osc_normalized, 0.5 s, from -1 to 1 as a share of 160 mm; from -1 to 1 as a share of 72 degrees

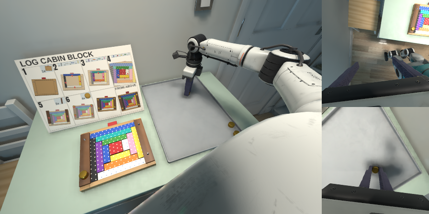R 521 -483 21, 0 0 -100, 48 -88 0, 25. L 260 402 307, 0 0 -100, 0 -100 0, 128. Base. Head -34 48. Camera 135 -44 524, 55 -38 -74, -56 -83 0

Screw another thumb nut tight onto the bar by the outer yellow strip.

[-0.007, 0.059, 0.214, 0.001, 0.003, 0.055, 0.99, 0.000, 0.000, 0.000, 0.000, 0.000, 0.000, -1.00, 0.000, 0.000, 0.000, 0.000, 0.000]
